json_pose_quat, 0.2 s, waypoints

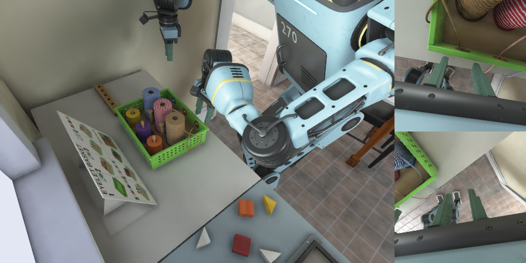R 464 -259 868, 1 0 -100, 1 -100 0, 30. L 389 1 769, 16 8 -98, 37 -93 -1, 44. Base. Camera 587 546 1327, -21 -63 -75, -97 25 6
{"right": {"position": [0.464, -0.259, 0.868], "rotation": [0.002, -1.000, -0.005, -0.006], "gripper": 0.030}, "left": {"position": [0.389, 0.001, 0.769], "rotation": [0.022, -0.978, -0.188, -0.084], "gripper": 0.044}, "base": [0.000, 0.000, 0.000]}

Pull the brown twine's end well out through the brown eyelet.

{"right": {"position": [0.465, -0.259, 0.868]}, "left": {"position": [0.389, 0.001, 0.767], "rotation": [0.022, -0.978, -0.188, -0.083]}}
